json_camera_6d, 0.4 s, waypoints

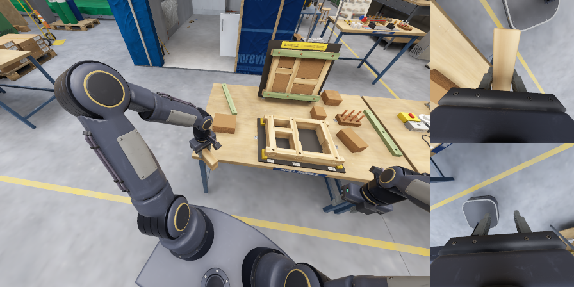R 482 234 552, 0 60 80, 90 35 -27, 51. L -52 47 713, 1 61 80, -78 50 -38, 38. Base. Head 26 53. Camera 773, 0 -61 -80
{"right": {"position": [0.482, 0.234, 0.552], "rotation": [0.437, -0.718, 0.542, 0.899, 0.348, -0.265], "gripper": 0.051}, "left": {"position": [-0.052, 0.047, 0.713], "rotation": [0.629, 0.616, -0.475, -0.777, 0.504, -0.376], "gripper": 0.038}, "base": [0.000, 0.000, 0.000], "head": [0.449, 0.918]}

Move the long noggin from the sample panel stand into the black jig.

{"right": {"position": [0.483, 0.234, 0.552], "rotation": [0.437, -0.718, 0.542, 0.899, 0.348, -0.265], "gripper": 0.051}, "left": {"position": [-0.051, 0.047, 0.713], "rotation": [0.629, 0.616, -0.475, -0.777, 0.504, -0.376], "gripper": 0.028}, "base": [0.036, -0.089, 0.077], "head": [0.450, 0.920]}
